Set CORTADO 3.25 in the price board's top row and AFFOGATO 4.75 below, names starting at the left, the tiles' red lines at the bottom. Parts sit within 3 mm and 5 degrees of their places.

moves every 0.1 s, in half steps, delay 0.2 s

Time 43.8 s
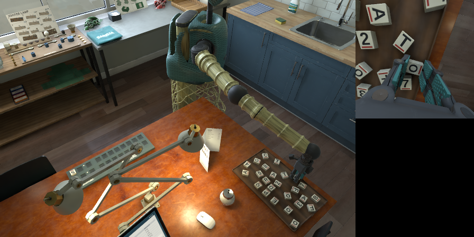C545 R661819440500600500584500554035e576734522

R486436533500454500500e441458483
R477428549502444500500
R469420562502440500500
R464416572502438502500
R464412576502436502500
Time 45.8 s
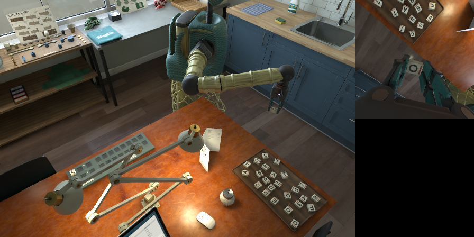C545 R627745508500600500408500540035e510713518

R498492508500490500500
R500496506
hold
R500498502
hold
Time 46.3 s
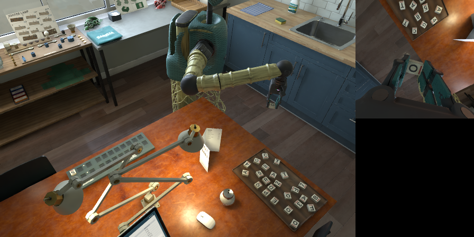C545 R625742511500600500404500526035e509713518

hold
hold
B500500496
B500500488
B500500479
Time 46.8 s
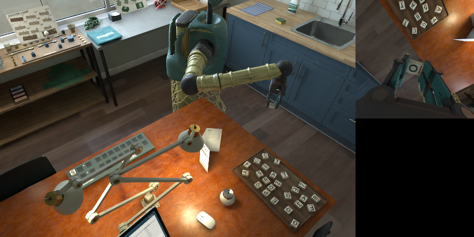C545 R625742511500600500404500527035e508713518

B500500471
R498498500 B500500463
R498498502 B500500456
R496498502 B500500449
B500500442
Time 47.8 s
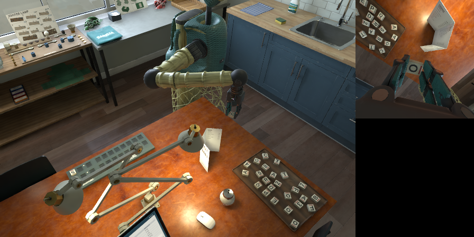C545 R554742492500600500419500558035e443713541

R500498502 B500500420
B500500419
B500500420
B500500422
B501500424
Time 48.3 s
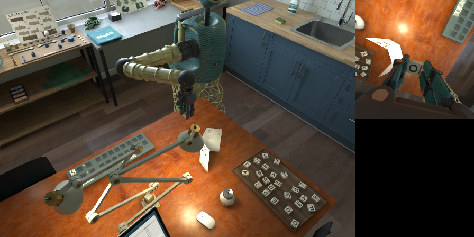C545 R490742497500600500440500580035e398713578

B501500426
B500500430
B500500436
R504498502 B500500441
B500500447
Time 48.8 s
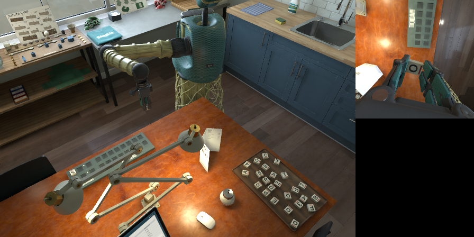C545 R434742518500600500465500594035e370713620

R504498500 B500500454
R504498498 B500500462
R504498498 B500500470
B500500478
R504498498 B500500486
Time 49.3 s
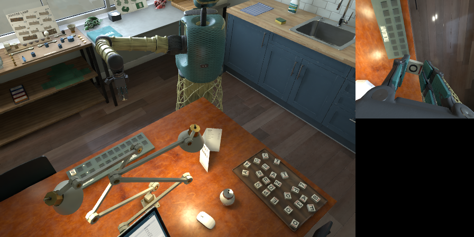C545 R404742539500600500482500598035e359713648

hold
R504500498
hold
hold
hold
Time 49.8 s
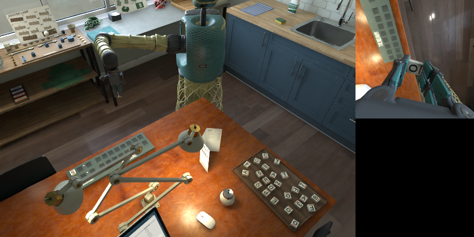C545 R398742544500600500486500599035e358713653

R497510490500496500500
R489522477500494500500
R482536465500490500500
R474546455500488500500
R467558442500488502500
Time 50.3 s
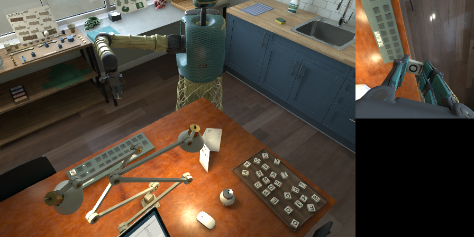C545 R397745540500600500482500598035e359712650

R461568432498486502500
R458572428498486500500
R456574426498488500500e517510449
R456572424496488502500
R456572424496486502500
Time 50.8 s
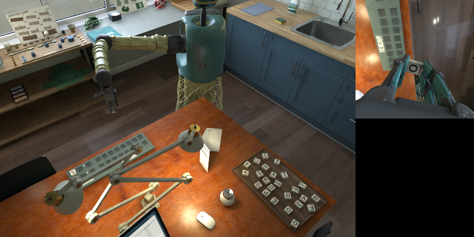C545 R386763522501600501470499595035e363712637

R458568424498486502500
R458568424498488502500
R458570424496488502500
R456572424496486502500e538532426
R458572426498486502500e544540420
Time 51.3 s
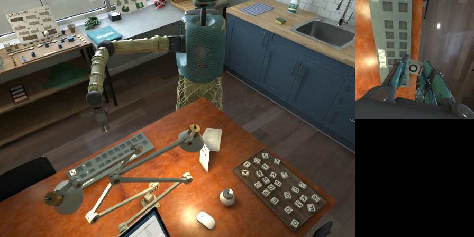C545 R374783501501600501458499591035e372715617

R460572428498486502500e550542418
R467566438498486504500e548544430
R474558453498488504500
R482546467498488502500
R487538477498490502500
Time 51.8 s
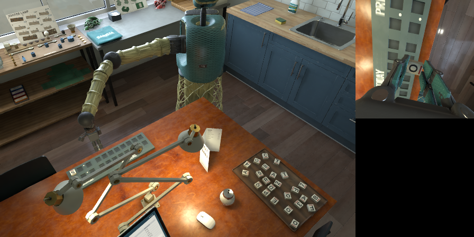C545 R363803482500600501447499585035e385727596

R495528486498492502500
R500518492
R502510498
R500504500
R498500502
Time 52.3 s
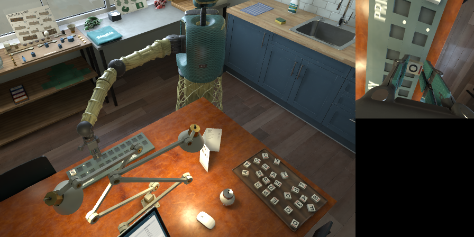C545 R361812477500600500441500581035e390732591

R500500502
hold
hold
hold
R500508496
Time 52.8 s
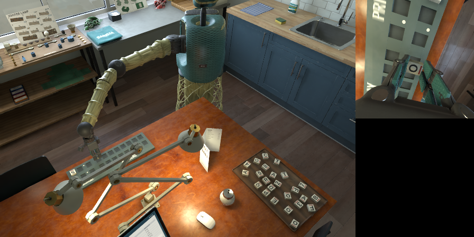C545 R360812477500600500441500581035e389732591

R502516492
R504520492
R502518498
R502514500
R502510500
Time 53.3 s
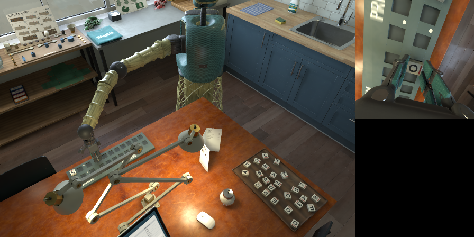C545 R360817476500600500441500581035e392735589

R502508500
R502508500
hold
R500500502
hold
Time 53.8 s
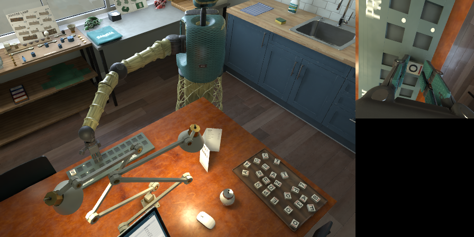C545 R361819476500600500441500581035e392736589

hold
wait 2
R502500500500500500510
R502500500500500500508
hold
hold
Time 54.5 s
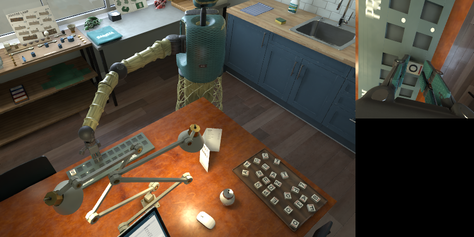C545 R360819476500600500441500581041e392736589

R502490500
R502482500
R510472505
R523462511e479472525
R543456518500502500500e470466535
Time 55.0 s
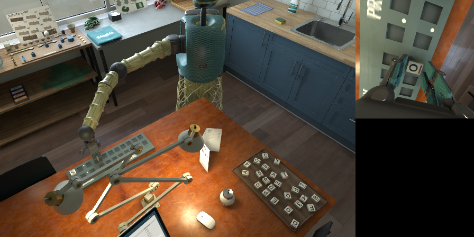C545 R361817476500600500441500581044e391734590

R565458527500504500500e464462542
R584462536500504500500
R598466543500506498500
R608472548502506498500
R612478548502504498500e478474535
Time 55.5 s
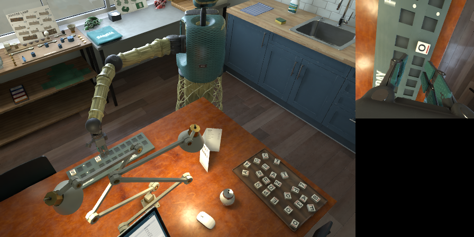C545 R377807483499600499443500582044e381723602

R614484548502504498500e482480531
R614486550502504498500e489480521
R614488550502504498500e493482516
R616490548502504498500e500480508
R616494548502504498500e504484500
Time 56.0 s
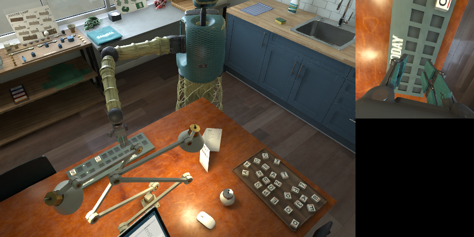C545 R408802496499600499447500585044e377716610

R614494548502506498500e506486496
R614496548e511486491
R616496548500504498500e515482487
R616498548500504498500e519484481
R616500550502504498500e523484475
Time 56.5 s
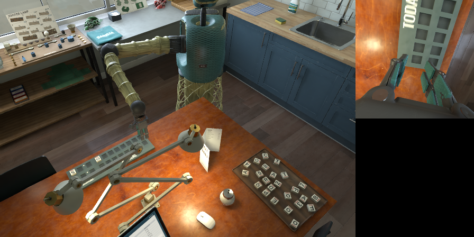C545 R439800510499600499450500587044e379711608

R616500550502506500500e530484469
R614500548e534484466
R616502548502504498500e540480462
R616502548502504498500e544482458
R614502548500504498500e548484456
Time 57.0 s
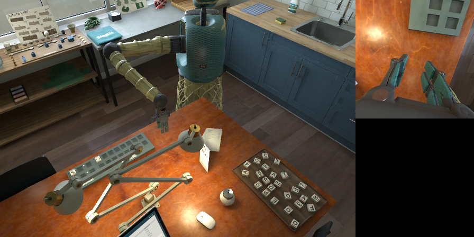C545 R470800523499600499454500589044e388706600

R614502548500506498500e554482455
R614502550e558484453
R614502550502504498500e567484451
R614502548502504498500e573484450
R614502548500504500500e579488448
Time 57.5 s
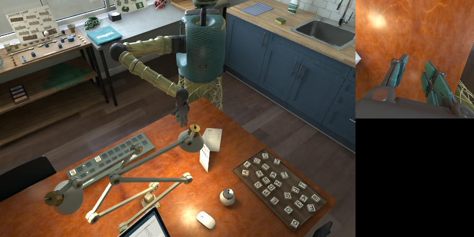C545 R501801537499600499458500591044e404701587

R614500548500504500500e583486450
R614500548500504498500e588484454
R614498548500506498500e590482459
R612496550e596486461
R604494545500504498500e590490467
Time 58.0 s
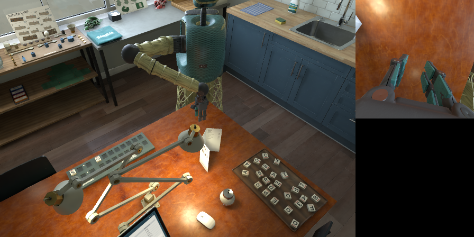C545 R533801550499600500462500593044e429696573

R592494539500504498500e581492474
R573496530502504498500e565494481
R553496523500504498500e549498486
R537496516
R523498511500502500500
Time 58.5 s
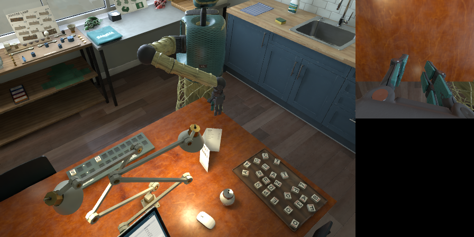C545 R557800561499600500466500594044e450693567

R514500505
R508500502
hold
hold
hold
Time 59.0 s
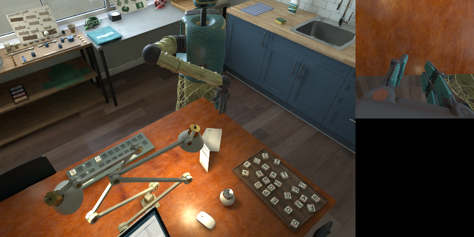C545 R562800563499600500467500595044e454693566

hold
hold
R498502500
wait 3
B497500503
B487500514
R502498502 B474499530
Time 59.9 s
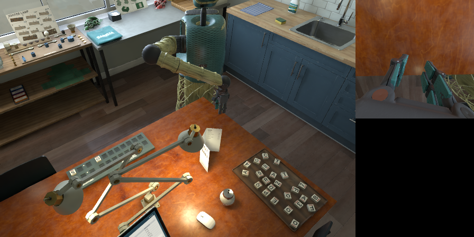C545 R562800563499600500467500595044e454693566

R506496506 B462498545
B452498555
R502500504500500500500 B445497562
R500498502 B442496568
B441496568
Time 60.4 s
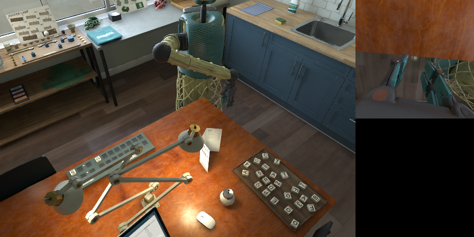C545 R582800588499600500453500588044e478693576

B444497563
B450497555
R496500498 B459498545
B472499530
R498502496 B485499515
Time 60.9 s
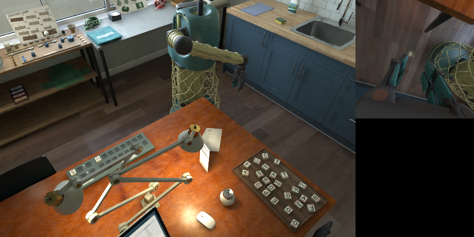C545 R605800633500600500433500574044e505693594

R496502494 B498500508
B510500512
R502502498 B520500523
R506504500 B529501534
B537501545
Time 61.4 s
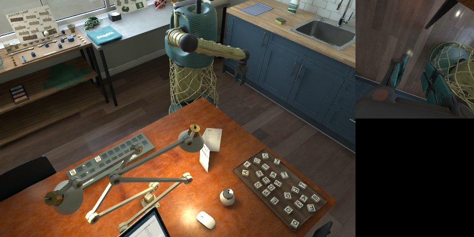C545 R610800640500600500429500570044e514693592

B545502553
R502500500 B552503561
B557503566
B561504570
B564504574
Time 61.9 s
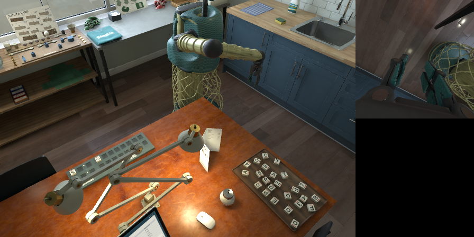C545 R643800638500600500416500555044e562693572

B566504575
B566505576
R502500502 B564504574
B561504568
B557504565
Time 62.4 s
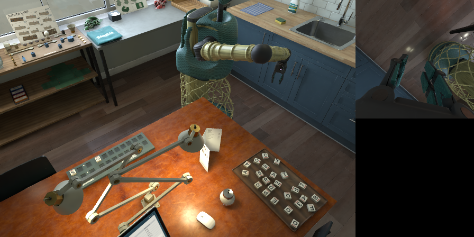C545 R691800647500600500404500529044e632693560

B551503558
B544502549
R496498500 B537502542
B528501533
R498498500 B519501520
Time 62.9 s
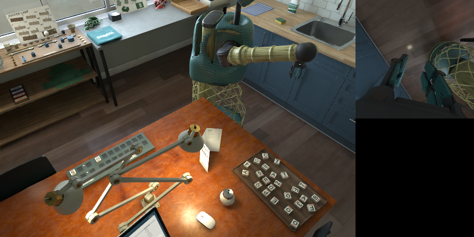C545 R726800663500600500400500507044e685693564

B509501510
R496496498
hold
R500500500
hold
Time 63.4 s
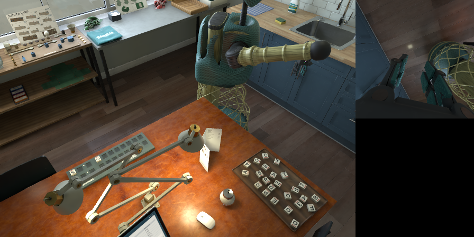C545 R733800667500600500400500501044e694693566

hold
hold
B500500499
B502500496
B504500490
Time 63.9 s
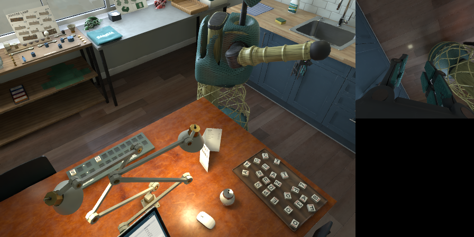C545 R733800667500600500400500501044e694693566

B506500482
B508500476
R500500498 B510500470
B513500463
B515499457
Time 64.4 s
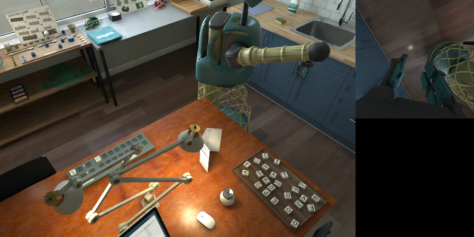C545 R735800658500600500400500507044e689693558

R500500498 B517499451
B519499447
B520499442
B522499437
R498500500 B524498432
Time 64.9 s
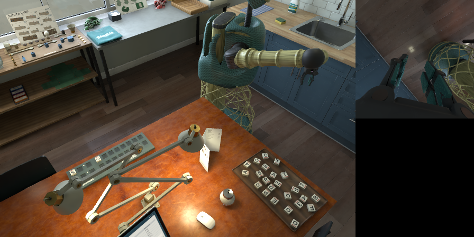C545 R735800629500600500403500525044e670693538

B525498428
B526498426
B527498423
B528498421
B529497419
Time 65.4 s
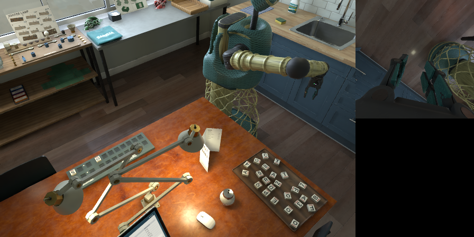C545 R726800588500600500413500550044e638693517

B529497417
R498498500 B529497418
B529497418
B529497419
B529497420
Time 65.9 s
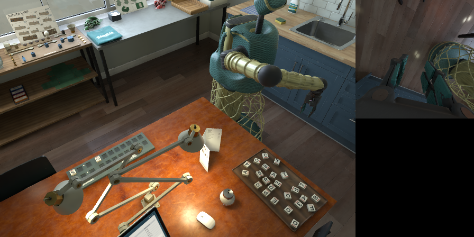C545 R701800544500600500433500575044e595693504

B529497421
B528497423
B527498425
B526498428
B525498430
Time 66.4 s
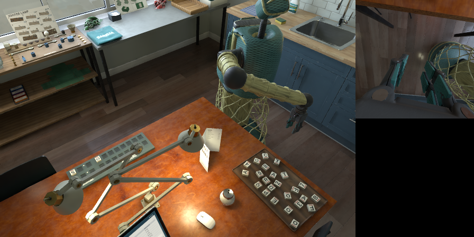C545 R665800511500600500460500591044e553693505

B524498434
B522498438
R502500500 B521498442
B519498447
B517498452
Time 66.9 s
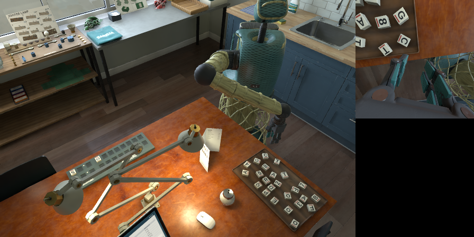C545 R628800493500600500485500599044e519693516

B515499457
B513499463
B511499468
R502500500 B509499474
B506499481
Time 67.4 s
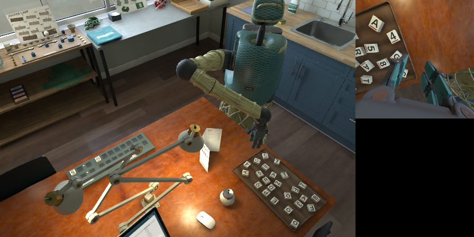C545 R602800486500600500501500600044e500693526

B504499487
R504498500 B502499492
hold
hold
R514504499 B500500500
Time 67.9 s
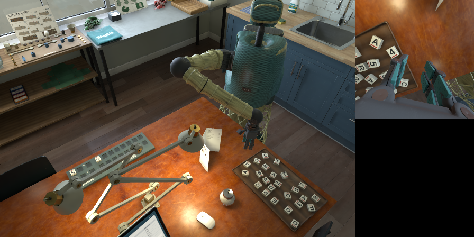C545 R595800485500600500506500600044e496692529

R530512496
R546518492500498500500
R561518491e548516462
R579520490500498500500e564520453
R591522487500496500500e579518450
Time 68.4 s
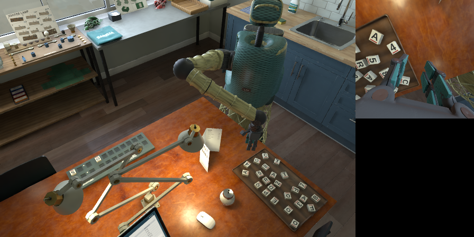C545 R602803484500600500506500600044e504694523

R587522486e572518458
R571522492498498498500e560520467
R544524496498498498500e541520476
R524526497
R510524499500498500500
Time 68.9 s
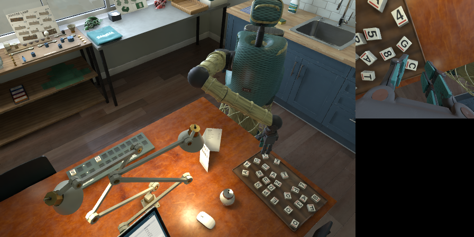C545 R624809481500600500503500600044e522700512

R502516500
R500508500
R500504500
hold
hold
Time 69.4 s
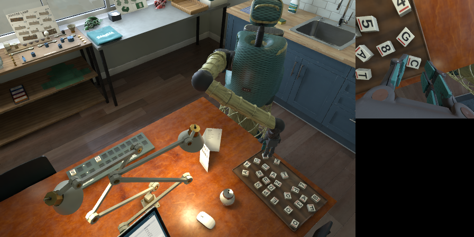C545 R626814480500600500502500600044e524702511

hold
R498508498500498500500
R496518496
R498522498500498500500
R500520500e496516496
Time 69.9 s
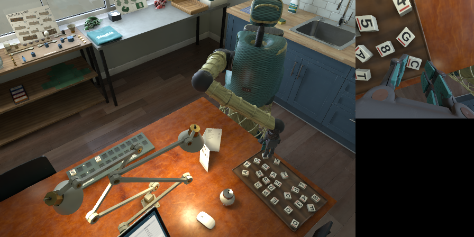C545 R625816480500600501501499600044e524703510

R500516500
R500514500
R500512500
R502508502
hold
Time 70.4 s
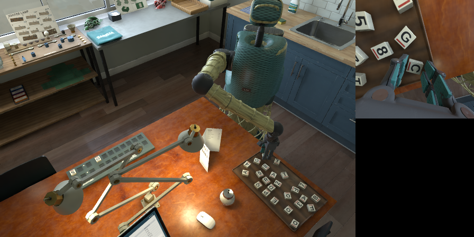C545 R625821480500600501501499600044e525706509

R500500500
hold
hold
R500500500498500500478
hold
R500498500500500500500
